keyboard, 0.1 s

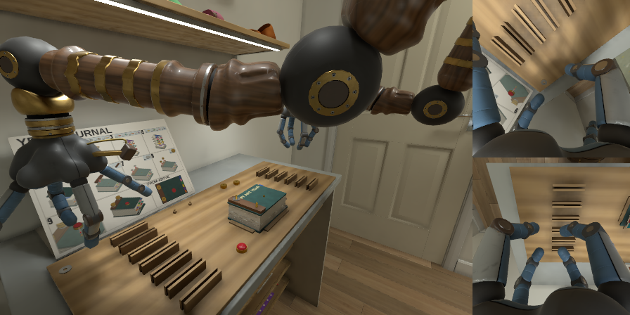R 243 210 864, 1 100 0, -99 1 -13, 59, tips 0 -45 179, 36 0 179, 0 33 179, -36 0 180. L -298 249 350, 1 100 0, 82 -1 -57, 63, tips 0 49 179, 146 0 158, 0 -34 165, -146 0 157. Base. Camera 1168, 0 30 95, 100 1 0

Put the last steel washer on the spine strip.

R> x16 thumb 0 4 0 middle 0 -3 -1 L> a10 f4 w3 q2 x18 thumb 0 -3 -3
